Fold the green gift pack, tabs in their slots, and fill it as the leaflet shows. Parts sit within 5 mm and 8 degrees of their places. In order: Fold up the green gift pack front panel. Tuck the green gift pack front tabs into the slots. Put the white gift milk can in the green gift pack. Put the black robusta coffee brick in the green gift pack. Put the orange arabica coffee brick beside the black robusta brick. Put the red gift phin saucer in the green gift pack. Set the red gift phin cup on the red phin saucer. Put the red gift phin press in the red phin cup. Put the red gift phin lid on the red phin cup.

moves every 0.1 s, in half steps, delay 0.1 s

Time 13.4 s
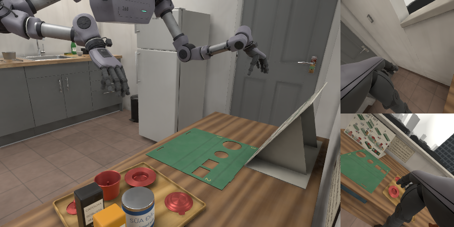C520 R453548435500600500579500438096t515488623i526605624m505606625r484606622l460602603e352491462 L621548552507600497408505461096t515512623i526395624m505394625r484394622l460398603e526527579

hold
B504498500
B514493499
B528487498
B540482498
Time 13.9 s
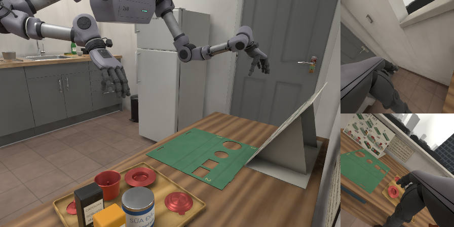C520 R455548430500600500579500438096t515488623i526605624m505606625r484606622l460602603e355491457 L624548546507600497408505462096t515512623i526395624m505394625r484394622l460398603e529527573

B548478497
B552475497
B553475497
B550477497
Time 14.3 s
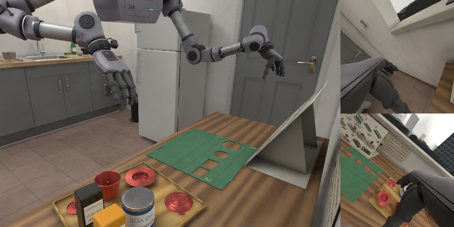C520 R465548408500600500578500437096t515488623i526605624m505606625r484606622l460602603e365491436 L635548522507600497408505462096t515512623i526395624m505394625r484394622l460398603e540527551

B542480497
B530486498
B517492499
hold
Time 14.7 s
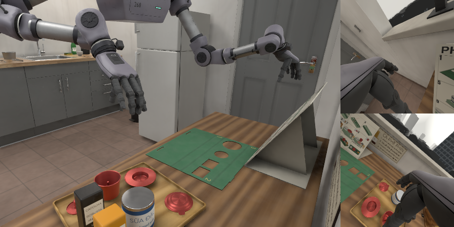C520 R471548393500600500578500437096t515488623i526605624m505606625r484606622l460602603e371491423 L642548507507600497407505463096t515512623i526395624m505394625r484394622l460398603e547527536

hold
hold
hold
hold
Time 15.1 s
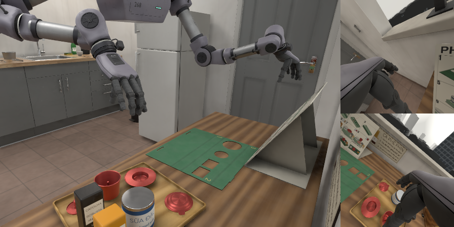C520 R471548394500600500578500437096t515488623i526605624m505606625r484606622l460602603e371491423 L641548508507600497407505463096t515512623i526395624m505394625r484394622l460398603e546527536

hold
hold
R500510500e500510500 L500510500e500510500
R500524500e500524500 L500524500e500524500
R500536500e500540502 L500538500e500536500
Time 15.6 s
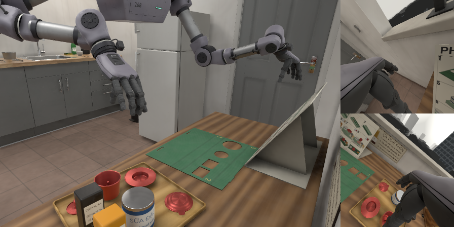C520 R471549394500600500578500437096t515488623i526605624m505606625r484606622l460602603e371492423 L642549507507600497407505463096t515512623i526395624m505394625r484394622l460398603e546528536

R500538500e500540498 L500538500e500540500
R502530500e500528496 L500530500e500532500
R500514500e500512496 Le500516500
R500504500e500504500
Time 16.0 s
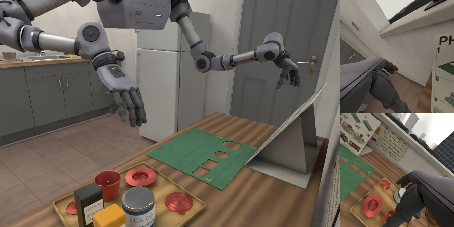C520 R471557394500600500578500437096t515488623i526605624m505606625r484606622l460602603e371500423 L642557507507600497407505463096t515512623i526395624m505394625r484394622l460398603e547536536

hold
hold
hold
Lt517491502i501493497m500497500
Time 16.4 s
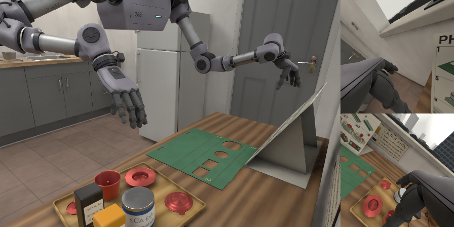C520 R471557394500600500578500437096t515488623i526605624m505606625r484606622l460602603e371500423 L642556507507600497407505463096t515512623i526395624m505394625r484394622l460398603e547536536

Lt548461497i502480490m500484497r499492498l500498499
Lt560431479i503471482m500471491r498479491l499493496
Lt539411459i504469476m500462481r497474486l497486489
Lt500419455m500469481r497472481l497485487
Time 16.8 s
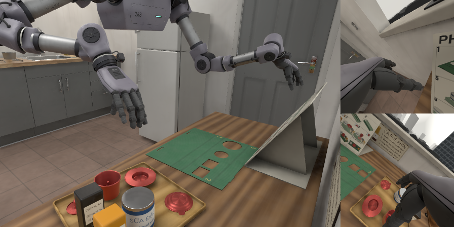C520 R471557394500600500578500437096t515488623i526605624m505606625r484606622l460602603e371500423 L642557507507600497407505463079t572466614i528372612m505372620r483380617l460395601e547536536

Lm500484488l497486486
Lt484479488i500497496r499494495l499494494
Lt490494499i500499499m500505504r500503502l499496496
Lt492505509i499508507m500553521r503530518l501506504
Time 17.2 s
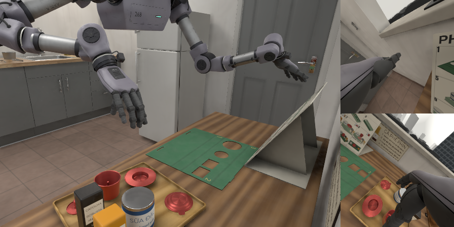C520 R471557394500600500578500437096t515488623i526605624m505606625r484606622l460602603e371500423 L642556507507600497407505463030t562400577i530361602m505350606r480360603l457383591e547536536

Lt486512515i498517513m500600499r507580510l509542514
Lt479518515i498520514m500600459r508598469l516577494
Lt480516510i498516510m500559442r505572443l514572461
Lt485511504m500516460r501526446l507540451
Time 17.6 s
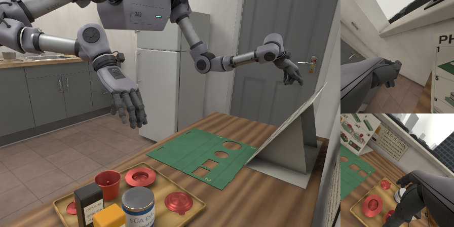C520 R471557394500600500578500437096t515488623i526605624m505606625r484606622l460602603e371500423 L642557507507600497407505463000t544413592i527382619m505456593r489454599l470443599e547536536

Li500502501
Lt497503502i500501500m500500493r500499492
Lm500499495r500499497l500499497
Rm500493500r500499500 Lt499501500i500500499
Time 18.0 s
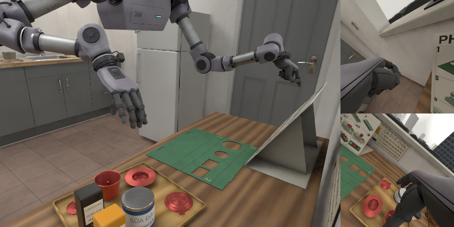C520 R471557394500600500578500437096t515488623i526605624m505606625r484606622l460602603e371500423 L642557507507600497407505463000t533422595i526392623m505460565r489463559l473464556e547536536

Rm500467494r502480500l502492504 Lt499500499i500500499l500500499
Rm500444473r504448487l508464505 Li500497498
Ri500499500m500448456r505437457l512440485
Rm500470460r503457447l511446458
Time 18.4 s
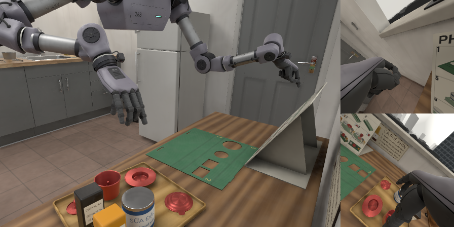C520 R471557394500600500578500437080t515488623i526605624m505561611r487569617l465579610e371500423 L642557507507600497407505463000t533422595i526394624m505460564r489462559l473464555e547536536

Rm500491477r501484461l505471454
Rm500497491r500499483l501494472
Rm500500494r500500494l500501490
Rt500501500i499494501l500501496 L498502500500502500500
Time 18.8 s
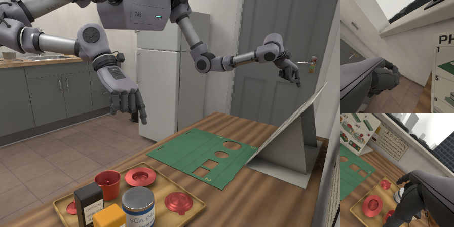C520 R471557394500600500578500437071t515488623i526604624m505543578r489540569l473537563e371500423 L642557507507600497407505463000t533422595i526394624m505460564r489462559l473464555e547536536

R506504496504502498500t500505501i499491501l500501497 L494508502498508500500
R516510491508504498500t500508501i499489501 L488516507496518500500
R529518489512506495500t500510501i499489499 L478526509494536500500
R545526486516504491500t500511501i499489494 L468534509492552500500
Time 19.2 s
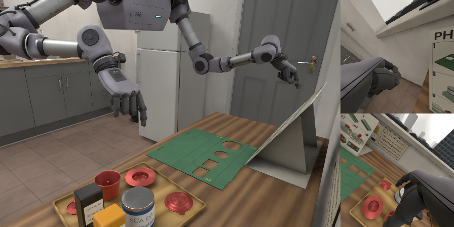C520 R474559392502600505576502435057t515496624i525592626m505544574r489540566l473538560e376513430 L639560508506600493403504477000t533422595i526394624m505460564r489462559l473464555e543539543

R561534479518500489500t500511496i499489489 L452540504490564498500
R577542472516498489500t500511491i499490486 L436542497488572499500
R591548474512492491500t500511487i499491490 L424540492490578496500
R601552475508486492500t500510487i500496494 L417534484492580492500
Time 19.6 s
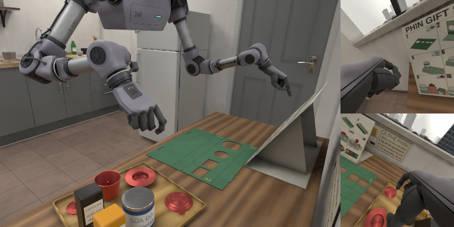C520 R491568388509598518578504437035t515510617i524577611m505544574r489540566l473538560e400536439 L626568508502599485404506527000t533422595i526394624m505460564r489462559l473464555e534543563

R601552477502480494500t500507494i500501500 L411532474492580490500
R601554481496476498500t500507499i499493498m500500499r500500499l500500499 L404536468493580488500
R604554491492472500500t500499499i500498500m500499500r500500499l500499500 L408538464493578482500
R604552499490470502500t500501498m500500501r500501500l500499500 L414540458495576478500
